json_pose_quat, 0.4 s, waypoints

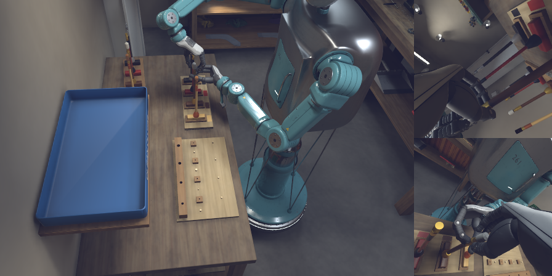R 439 -160 247, -1 1 -100, -88 47 1, 22, tips 15 28 124, 24 65 125, 6 66 125. L 439 -179 203, 97 -26 0, 26 96 -11, 5, tips 12 -20 126, 20 -39 113, 5 -41 113. Base. Camera 538 928 1104, -10 -63 -77, -99 11 4
{"right": {"position": [0.439, -0.160, 0.247], "rotation": [0.000, -0.513, 0.858, 0.008], "gripper": 0.022, "thumb": [0.015, 0.028, 0.124], "index": [0.024, 0.065, 0.125], "middle": [0.006, 0.066, 0.125]}, "left": {"position": [0.439, -0.179, 0.203], "rotation": [0.695, 0.055, 0.705, -0.132], "gripper": 0.005, "thumb": [0.012, -0.020, 0.126], "index": [0.020, -0.039, 0.113], "middle": [0.005, -0.041, 0.113]}, "base": [0.000, 0.000, 0.000]}

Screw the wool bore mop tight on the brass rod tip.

{"right": {"position": [0.440, -0.160, 0.248], "rotation": [0.001, -0.752, 0.659, 0.002]}, "left": {"gripper": 0.000, "thumb": [0.014, -0.042, 0.122], "index": [0.019, -0.030, 0.107], "middle": [0.003, -0.033, 0.108]}}
